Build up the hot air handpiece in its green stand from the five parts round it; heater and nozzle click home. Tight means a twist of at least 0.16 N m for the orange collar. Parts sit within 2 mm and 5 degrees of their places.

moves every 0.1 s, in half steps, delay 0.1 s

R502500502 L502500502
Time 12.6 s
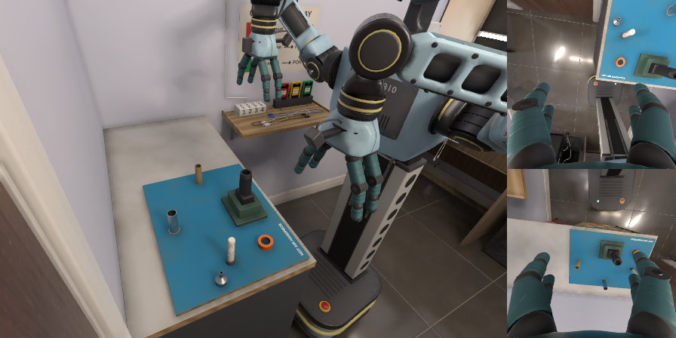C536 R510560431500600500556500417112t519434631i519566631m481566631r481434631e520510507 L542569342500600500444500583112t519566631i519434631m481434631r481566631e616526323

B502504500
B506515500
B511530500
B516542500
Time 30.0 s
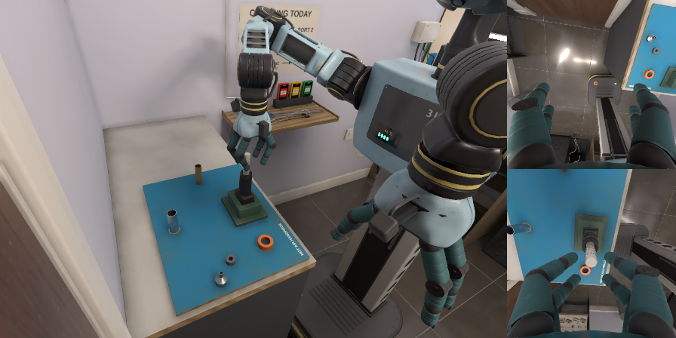C536 R508593394503600502583497556035t519474631i519526631m481524631r481475631e514531469 L551569305500600500444500583112t519566631i519434631m481434631r481566631e624526286

R467456530500482500500
R443468551498472500500
R423488567498470502500e513522543
R418518574500468502500
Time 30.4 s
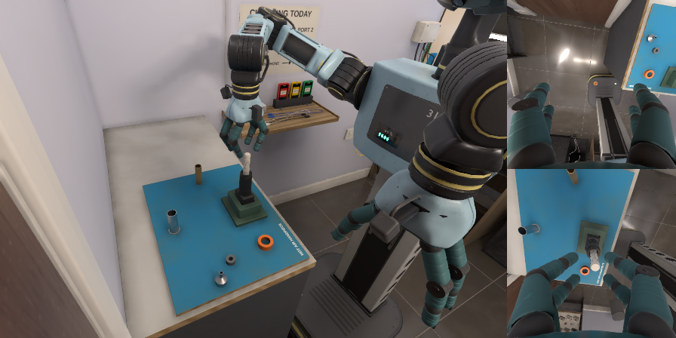C536 R501587399503600501576498565035t519474631i519526631m481525631r481475631e515531472 L551569305500600500444500583112t519566631i519434631m481434631r481566631e624526286

R419546571500468502500
R429570564500468502500
R434584556500468502500
R439594553500468504500
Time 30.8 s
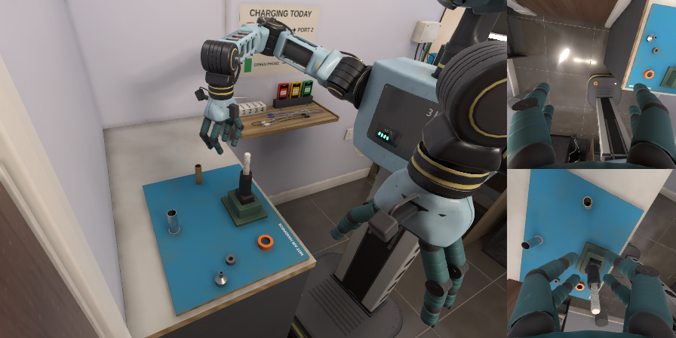C536 R487595410502600500562498578035t519474631i519526631m481526631r481475631e517538480 L551569305500600500444500583112t519566631i519434631m481434631r481566631e625526286

R443598551500468504500
R449590548498468504500
R456578541498468504500e499540508
R467558532498472504500
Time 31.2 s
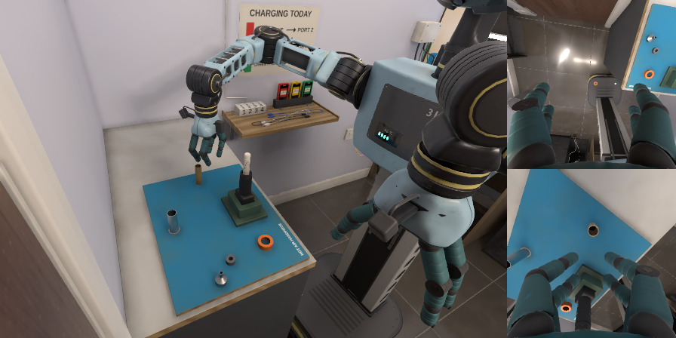C536 R477611419502600500546499589035t519474631i519526631m481526631r481475631e517544482 L551569305500600500444500583112t519566631i519434631m481434631r481566631e625526286

R478540521498478504500
R489522511500486502500
R496508504500492502500
hold
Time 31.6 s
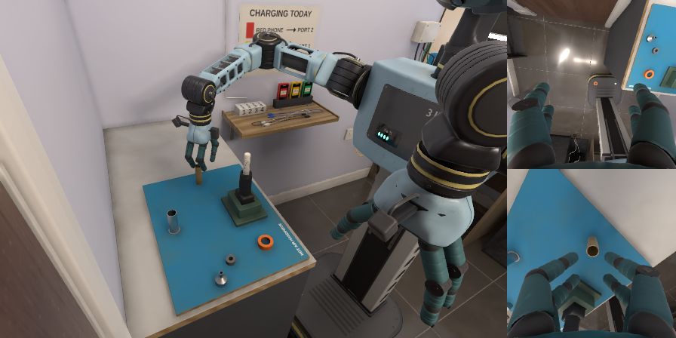C536 R472618422501600500534500594035t519474631i519526631m481526631r481475631e517549483 L551569305500600500444500583112t519566631i519434631m481434631r481566631e625526286

hold
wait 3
R504498498
hold
hold
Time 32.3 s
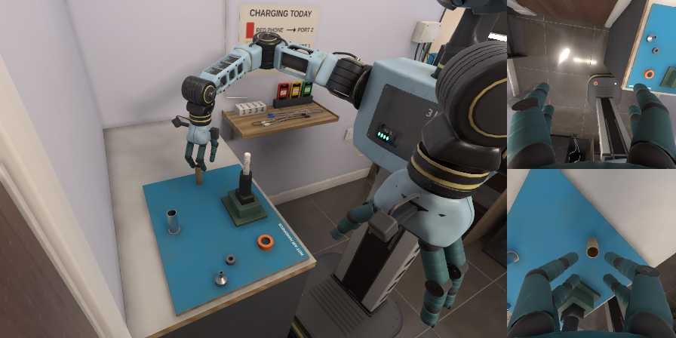C536 R472618422500600500533500594035t519474631i519526631m481526631r481475631e517549483 L551569305500600500444500583112t519566631i519434631m481434631r481566631e624526286

hold
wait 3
R502510504
R503524506t500505500i500495500m500495500r500505500
R503534506
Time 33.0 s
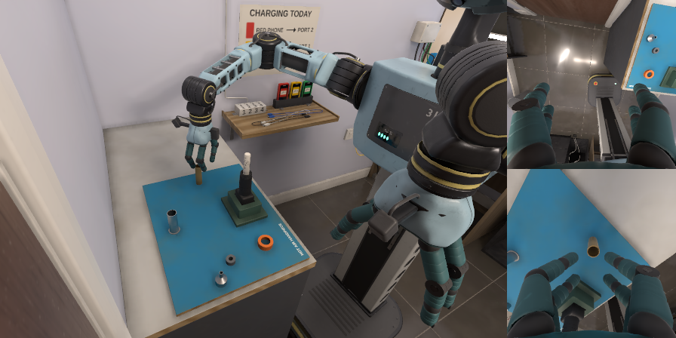C536 R472618422500600500533500594035t519474631i519526631m481526631r481475631e517549483 L551569305500600500444500583112t519566631i519434631m481434631r481566631e624526286

R502536502i500495500m500495500r500505500
R502530500t500505500i500495500m500495500r500505500
R504522500i500495500m500495500r500505500
Rt500505500i500495500m500495500r500505500
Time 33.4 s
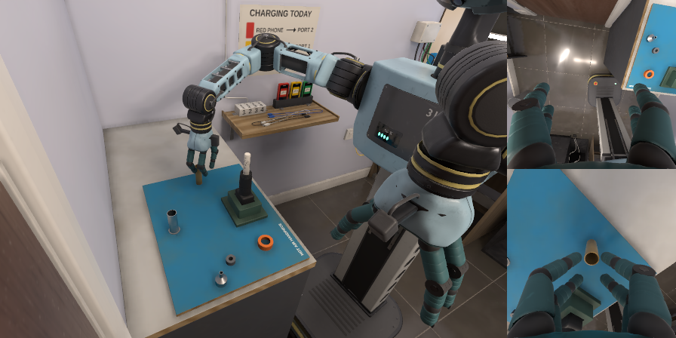C536 R472625423500600500533500594024t519480631i519520631m481520631r481480631e516550482 L551569305500600500444500583112t519566631i519434631m481434631r481566631e624526286

Rt500505500i500495500m500495500r500505500
R502500500t500499500i500500499m500495500r500505500
Rt500499500i500500499m500495500r500505500
Rm500495500r500505500
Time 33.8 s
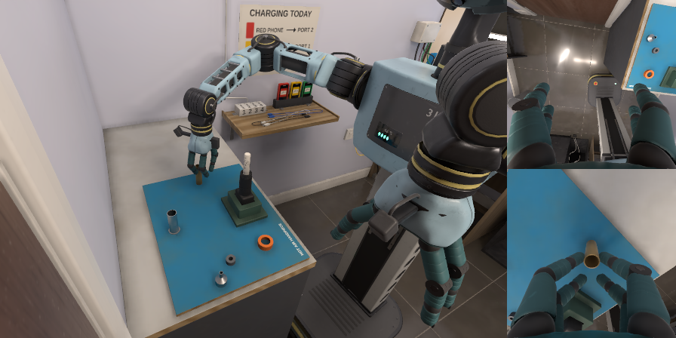C536 R473626423500600500533500594018t519483631i519518631m481514631r481486631e516550482 L551569305500600500444500583112t519566631i519434631m481434631r481566631e624526286

Rm500495500r500505500
Ri500501500m500495500r500505500
Rm500495500r500505500
Rt500501499i500499500m500499499r500501499
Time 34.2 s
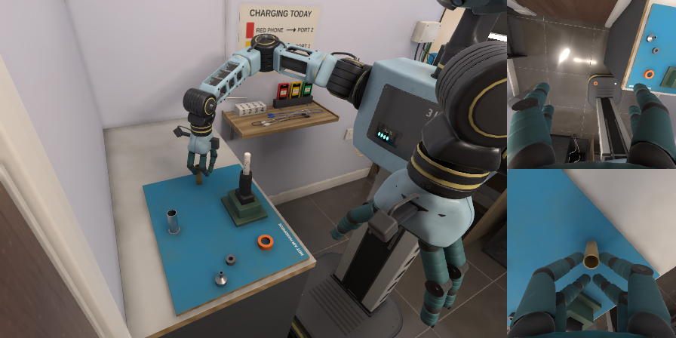C536 R472626422500600500533500594020t519482631i519518631m481509631r481492631e516550482 L551569305500600500444500583112t519566631i519434631m481434631r481566631e624526286

Rt500506498i500492498m500494497r500507497
Rt500510497i500486496m500488494r500512494
Rt500511496i500484494m500485492r500515492
hold
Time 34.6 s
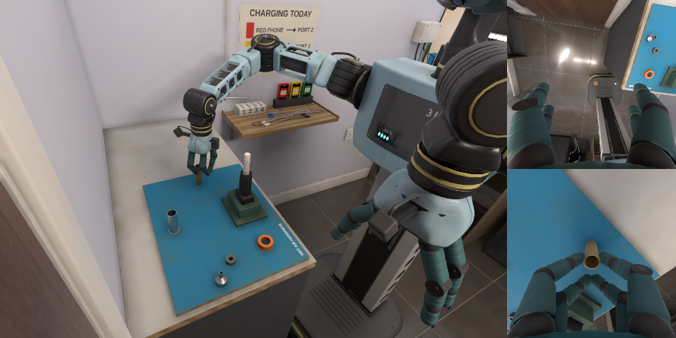C536 R472626423500600500533500594016t519484630i519517631m481506630r481494630e516550482 L551569305500600500444500583112t519566631i519434631m481434631r481566631e624526286

Rm500486493
R502488502t500509497i500484494
R504474500500498500500
R511450495500490500500
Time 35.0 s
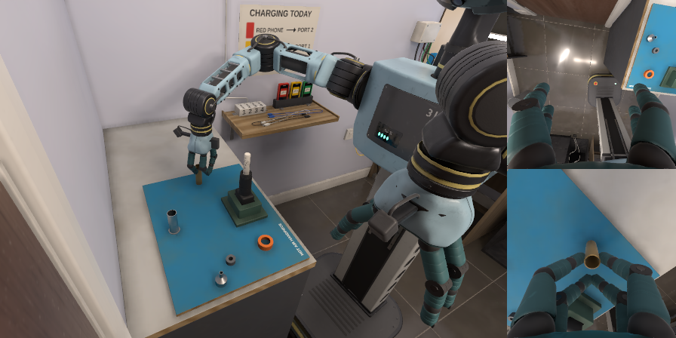C536 R472626423500600500533500594015t519485630i519517631m481506630r481495630e516550482 L551569305500600500444500583112t519566631i519434631m481434631r481566631e624526286

R521430490500480500500
R540414477500472500500
R557404468500468500500
R570400460500468498500
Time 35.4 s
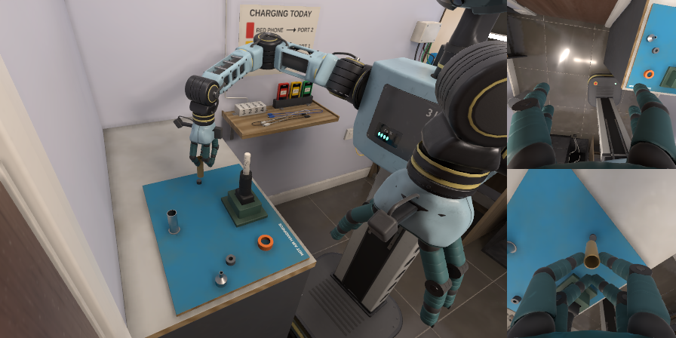C536 R475615421500600500524500597015t519485630i519516631m481506630r481495630e518549484 L551569305500600500444500583112t519566631i519434631m481434631r481566631e624526286

R574400458500468498500
R576400455502468498500e497464488
R576400455502468500500
R578400455502468498500
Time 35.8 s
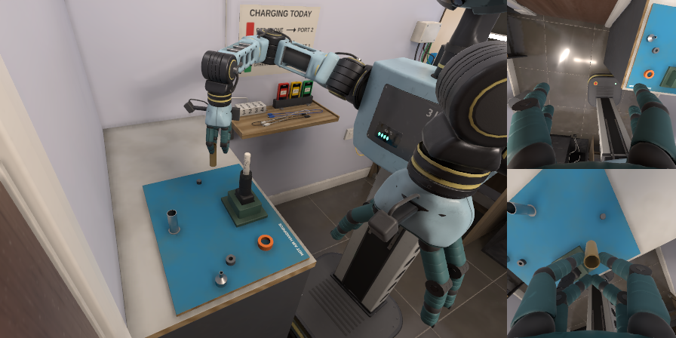C536 R487598414499600499505501600015t519485630i519516631m481506630r481495630e519545485 L551569305500600500444500583112t519566631i519434631m481434631r481566631e624526286

R576404457500468498500
R568412462500468498500
R559426467500470498500
R544446477500474498500
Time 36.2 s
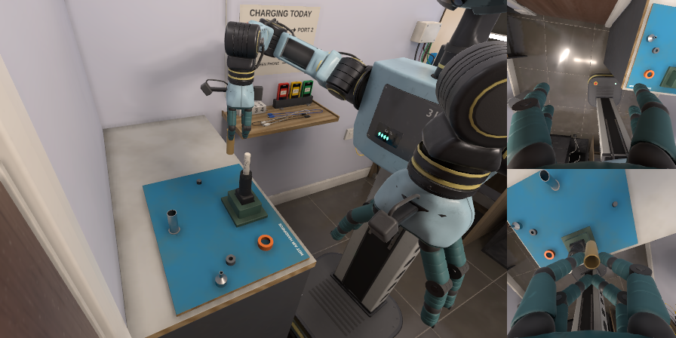C536 R500581407499600500486500599015t519485630i519516631m481506630r481495630e518538481 L551569305500600500444500583112t519566631i519434631m481434631r481566631e624526286

R528464485500478498500
R515482492500486498500
R508492497
hold
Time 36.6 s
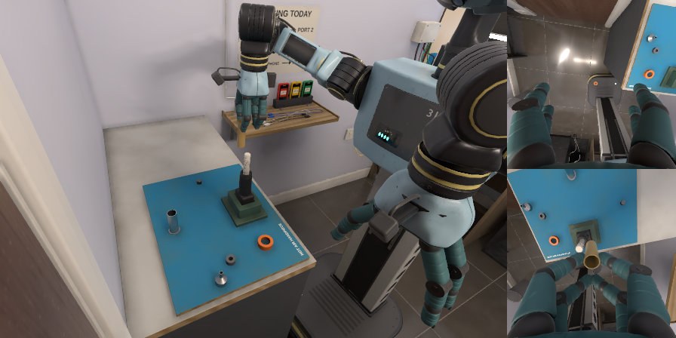C536 R506574404500600500472500596015t519485630i519516631m481506630r481495630e517535478 L551569305500600500444500583112t519566631i519434631m481434631r481566631e624526286

hold
hold
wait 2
R511500487502500500500
R521500473504500500500
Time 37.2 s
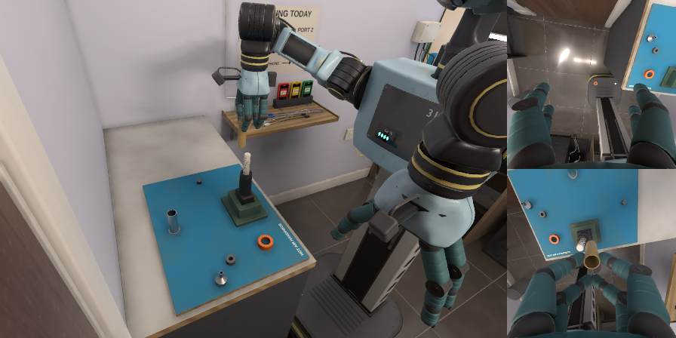C536 R506574404500600500472500596015t519485630i519516631m481506630r481495630e517535478 L551569305500600500444500583112t519566631i519434631m481434631r481566631e624526286

R525504467
R523508471e493482475
R516510482
R509514495
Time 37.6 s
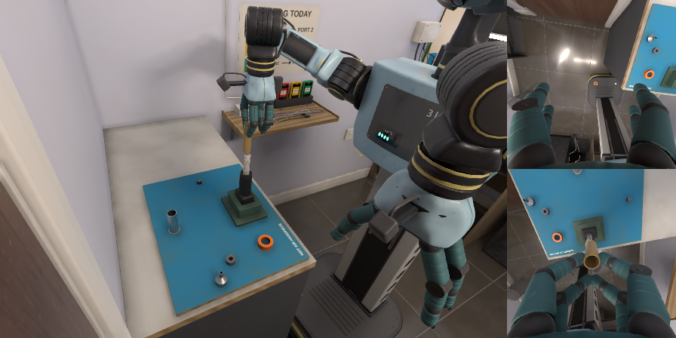C536 R510575399500600502472498596015t519485630i519516631m481506630r481495630e515532473 L551569305500600500444500583112t519566631i519434631m481434631r481566631e624526286

R504516500
R502522502
R502530502
R502538500
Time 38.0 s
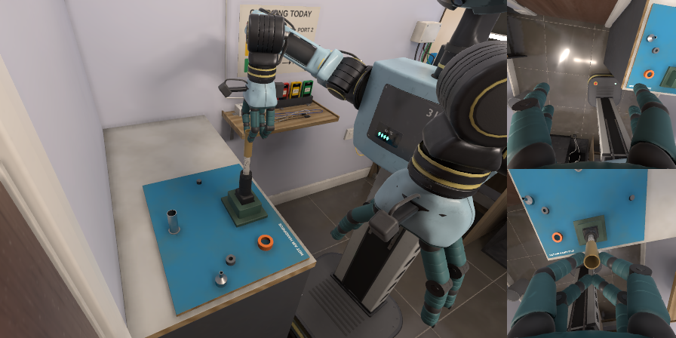C536 R510578398500600502472499596015t519485630i519516631m481506630r481495630e515532473 L551569305500600500444500583112t519566631i519434631m481434631r481566631e624526286

R502542500
R502544502
R502542502
R502536502
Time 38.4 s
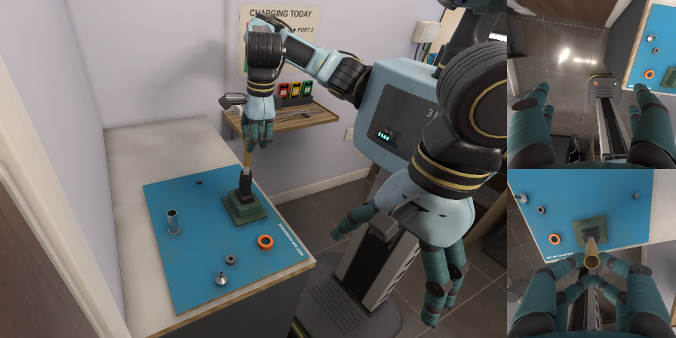C536 R510586398500600502472499596015t519485630i519516631m481506630r481495630e514535473 L551569305500600500444500583112t519566631i519434631m481434631r481566631e624526286

R502528502
R502518500
R502512500
R502508500
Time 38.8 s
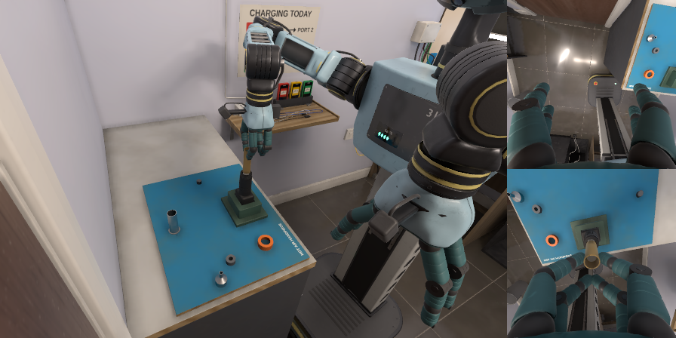C536 R510591398500600502472499596015t519485630i519516631m481506630r481495630e514537474 L551569305500600500444500583112t519566631i519434631m481434631r481566631e624526286

R502506502
R502506502
hold
hold
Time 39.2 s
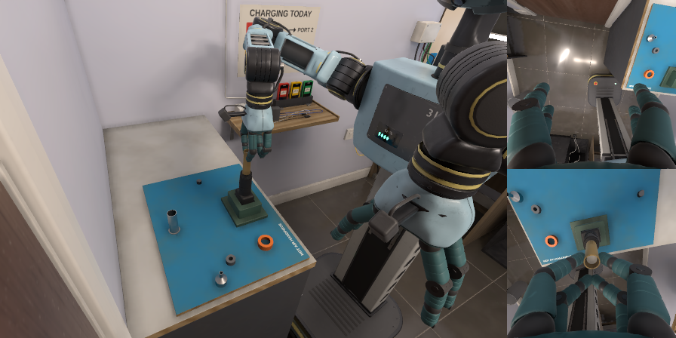C536 R510592398500600501472499596015t519485630i519516631m481506630r481495630e514538474 L551569305500600500444500583112t519566631i519434631m481434631r481566631e624526286

hold
R502506500
R502510500
R502512502
R502510502t500507498i500488496m500489495r500510495
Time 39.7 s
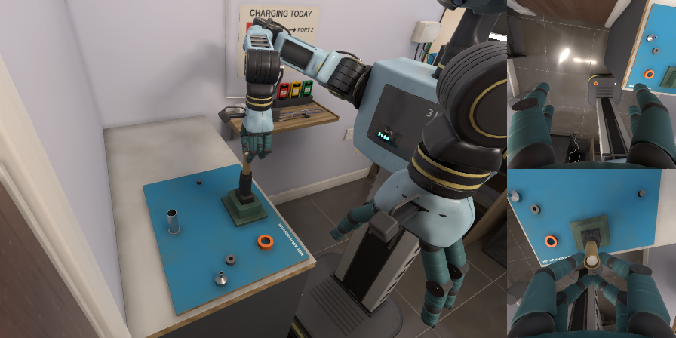C536 R510593398500600501472499596015t519485630i519516631m481506630r481495630e514538474 L551569305500600500444500583112t519566631i519434631m481434631r481566631e624526286

Rt500502500i500496499m500496499r500504499
Rt500499500i500501500m500501500r500499500
R502498500t500497500i500503500m500503500r500497500
Rt500495500i500505500m500505500r500495500
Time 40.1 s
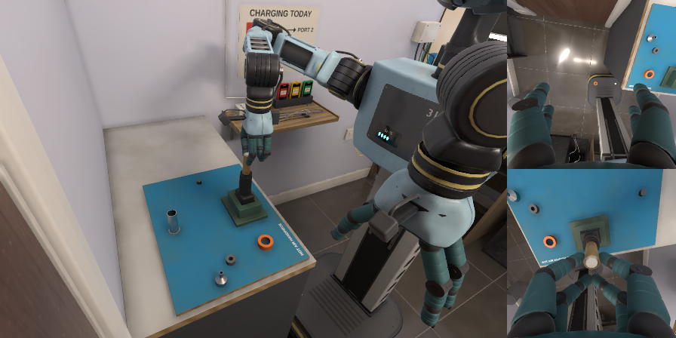C536 R510594398500600501472499596017t519484631i519517631m481507631r481494631e514538474 L551569305500600500444500583112t519566631i519434631m481434631r481566631e624526286

Rt500486500i500514500m500518500r500482500
Rt500490500i500510500m500518500r500482500
Rt500495500i500505500m500514500
Rr500493500
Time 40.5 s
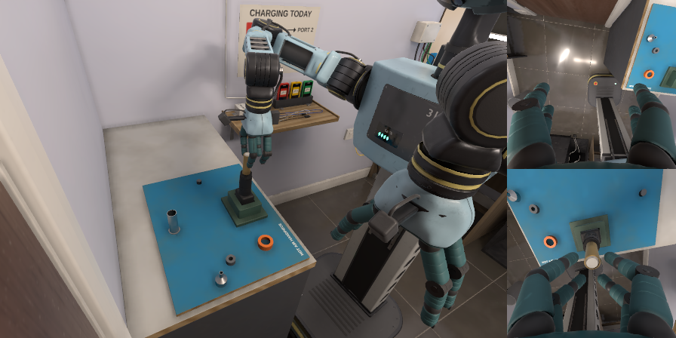C536 R510594398500600501472499596038t519473631i519527631m481520631r481480631e514538474 L551569305500600500444500583112t519566631i519434631m481434631r481566631e624526286

R504488502i500499500
R502472500i500499500
R483458494500492500500e501480488
R458454483500482500500r500499500
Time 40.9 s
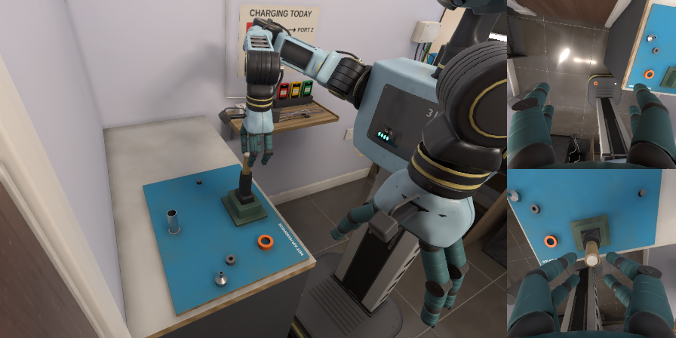C536 R510593398500600501472499596039t519473631i519528631m481526631r481474631e514538474 L551569305500600500444500583112t519566631i519434631m481434631r481566631e624526286

R430476470500474500500
R409508462500470500500
R401544459498470502500
R401566461498470502500
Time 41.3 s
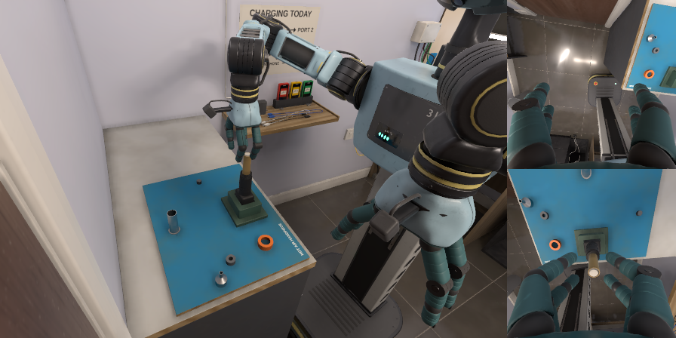C536 R500588393501600502459499591038t519473631i519527631m481527631r481473631e512535468 L551569305500600500444500583112t519566631i519434631m481434631r481566631e624526286

R405578462498470502500
R409584464498468502500e477528436
R409586464498468502500e480530432
R409586464496468504500e482536428
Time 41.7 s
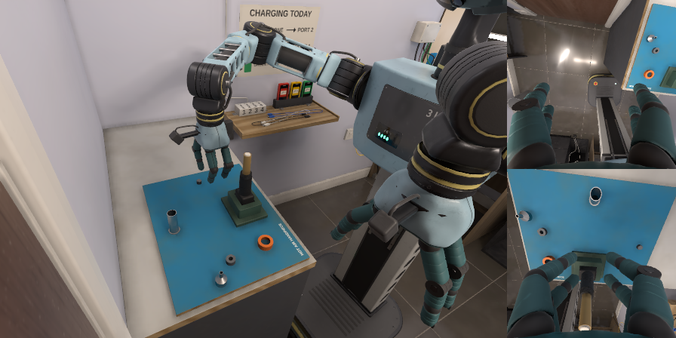C536 R483600386502600502443500582038t519473631i519527631m481527631r481473631e508539457 L551569305500600500444500583112t519566631i519434631m481434631r481566631e625526286

R418578467496470504500e486538429
R428568472496470504500
R447552480498472502500
R464536488498478502500
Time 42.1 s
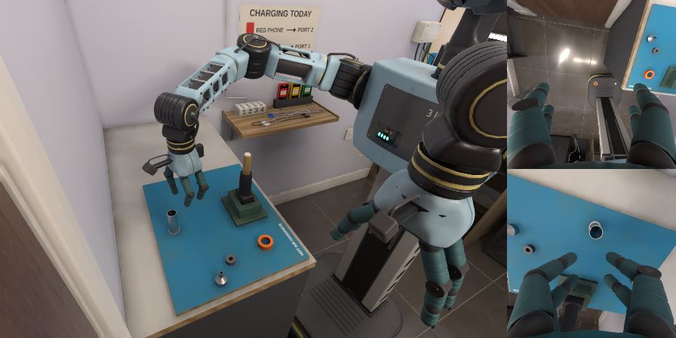C536 R468614379501600501429500570038t519473631i519527631m481527631r481473631e505545445 L551569305500600500444500583112t519566631i519434631m481434631r481566631e625526286

R483520494498484502500
R494508499
hold
hold
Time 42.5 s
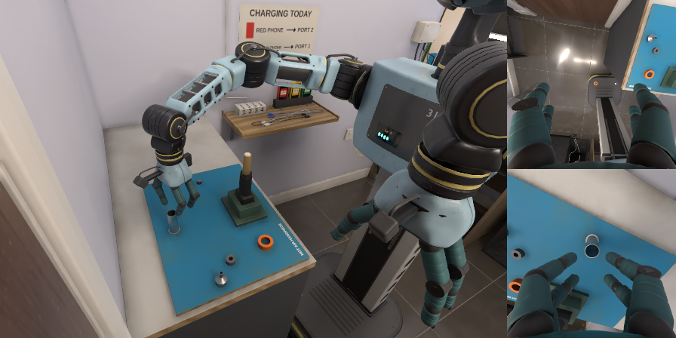C536 R463619377501600500422501562038t519473631i519527631m481527631r481473631e505549440 L551569305500600500444500583112t519566631i519434631m481434631r481566631e625526286

hold
hold
hold
R500498502
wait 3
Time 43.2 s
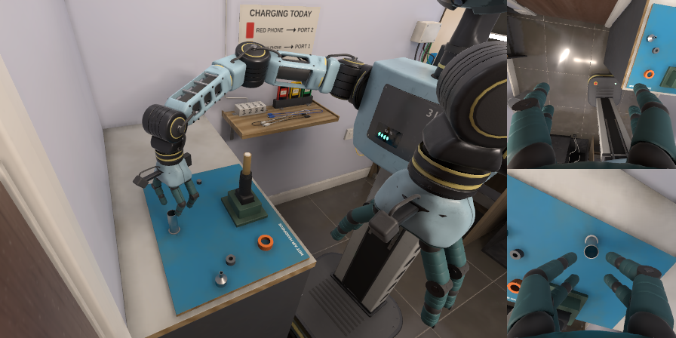C536 R463619377501600500421501562038t519473631i519527631m481527631r481473631e505549440 L551569305500600500444500583112t519566631i519434631m481434631r481566631e625526286

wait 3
R502510502
R504524502500500502500t500505500i500495500m500496500r500504500
R504534502
R504536502t500505500i500495500m500496500r500504500
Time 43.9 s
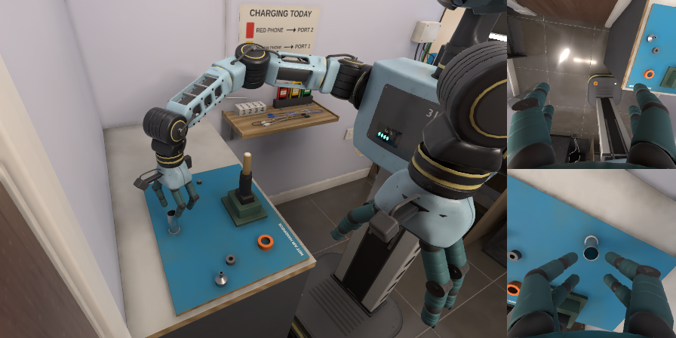C536 R463622378500600500421500562034t519475631i519525631m481525631r481475631e505550440 L551569305500600500444500583112t519566631i519434631m481434631r481566631e625526286

R502530500t500505500i500495500m500496500r500504500
R502522502t500505500i500495500m500496500r500504500
Rt500505500i500495500m500496500r500504500
R502504502t500505500i500495500m500496500r500504500
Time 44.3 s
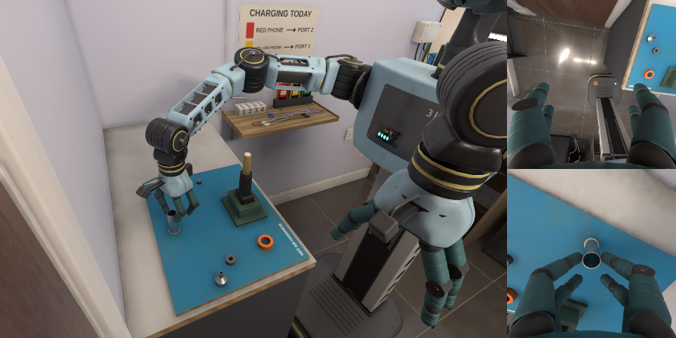C536 R463627377500600500421500562022t519481631i519520631m481520631r481479631e505552439 L551569305500600500444500583112t519566631i519434631m481434631r481566631e625526286

Rt500499500i500501500m500496500r500504500
Rt500499500m500496501r500504501
Rm500496501r500504501
Rm500495500r500505500
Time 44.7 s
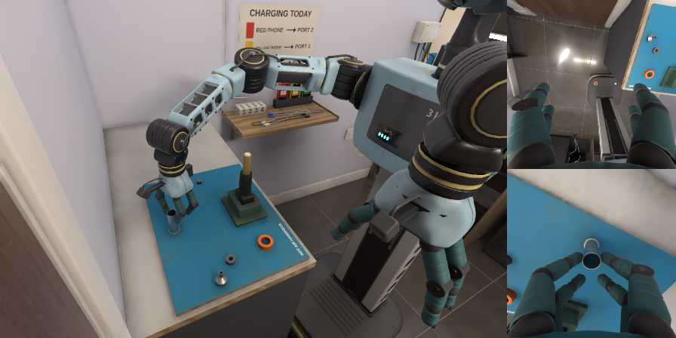C536 R463627378500600500421500562023t519481631i519520631m481516631r481484631e505552439 L551569305500600500444500583112t519566631i519434631m481434631r481566631e625526286

Ri500499500m500494500r500506500
Rm500494500r500506500
Rm500495500r500505500
Rm500494500r500506500
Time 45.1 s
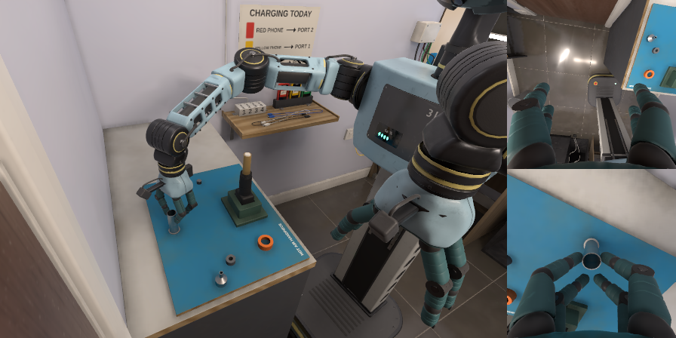C536 R463627378500600500421500562023t519481631i519520631m481510631r481490631e505552439 L551569305500600500444500583112t519566631i519434631m481434631r481566631e625526286

Rt500502499i500498499m500498499r500502499
Rt500506498i500491497m500492496r500508496
Rt500511496i500484494m500486492r500514492
R502496502t500513495i500480492m500483490r500517490
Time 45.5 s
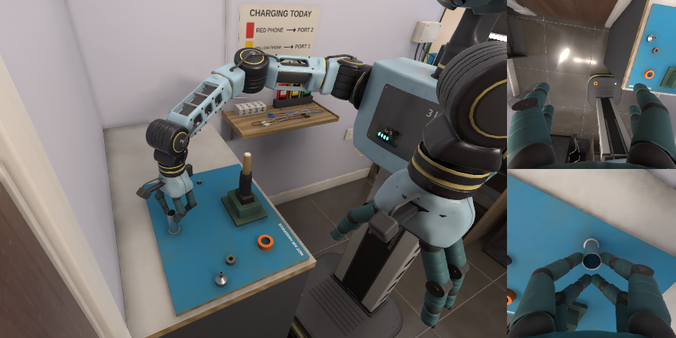C536 R463627378500600500421500562020t519482631i519518631m481506630r481494630e505552439 L551569305500600500444500583112t519566631i519434631m481434631r481566631e625526286

R502488502
R504474504
R517456512498490496500
R531438523497480494500
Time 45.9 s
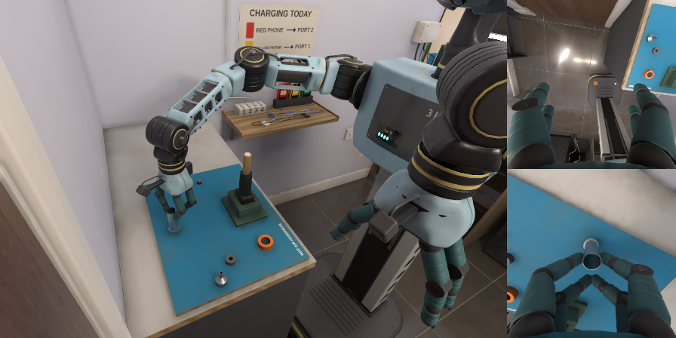C536 R463625378500600500421500562018t519484630i519518631m481505630r481495630e505552440 L551569305500600500444500583112t519566631i519434631m481434631r481566631e625526286

R548420535497472490500
R561408543497470490500
R568400549497470490500
R570400553497470490500
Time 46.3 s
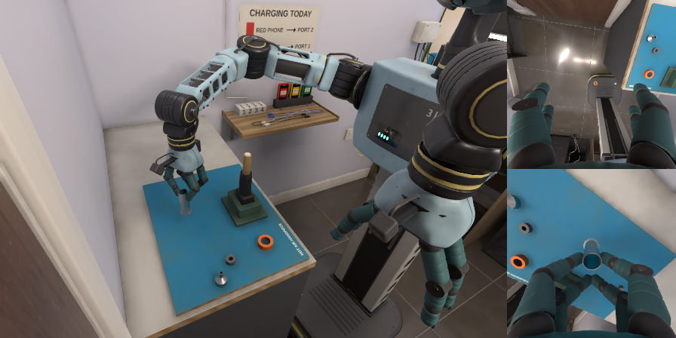C536 R471611384504600498413505548018t519484630i519518631m481505630r481495630e506546450 L551569305500600500444500583112t519566631i519434631m481434631r481566631e625526286

R570400553499468488500
R570400553499468488500e523472560
R570398551499468488500e524472554
R568400549499470488500
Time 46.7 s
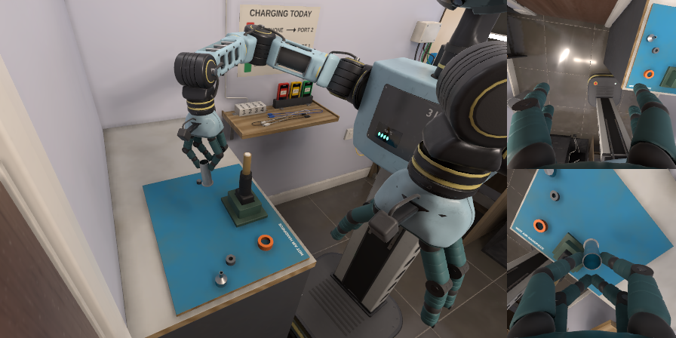C536 R483594393510600497405510531018t519484630i519518631m481505630r481495630e509541463 L551569305500600500444500583112t519566631i519434631m481434631r481566631e625526286

R563412545499468488500
R553426538499470488500
R539446528499474490500
R526464517499480490500
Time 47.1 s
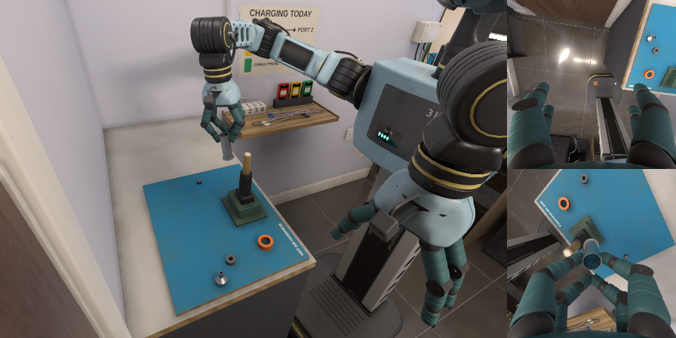C536 R493579401516599498402516513018t519484630i519518631m481505630r481495630e513538471 L551569305500600500444500583112t519566631i519434631m481434631r481566631e625526286

R515480508499486494500
hold
hold
R502498502
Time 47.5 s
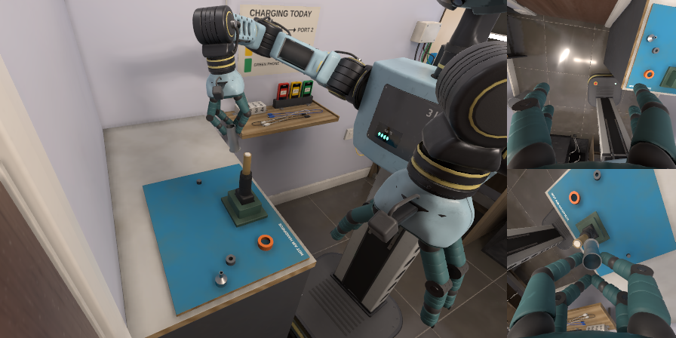C536 R495576402519598499402519505018t519484630i519518631m481505630r481495630e513538473 L551569305500600500444500583112t519566631i519434631m481434631r481566631e624526286

hold
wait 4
R522500500500500502500
R540502498498502504500
R548504497
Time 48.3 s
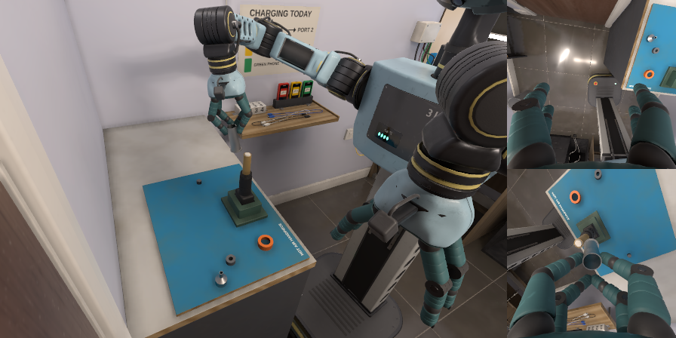C536 R497576402518598499402518505018t519484630i519518631m481505630r481495630e513538473 L551569305500600500444500583112t519566631i519434631m481434631r481566631e624526286

R542506497
R528510499
R514512498
R506510499
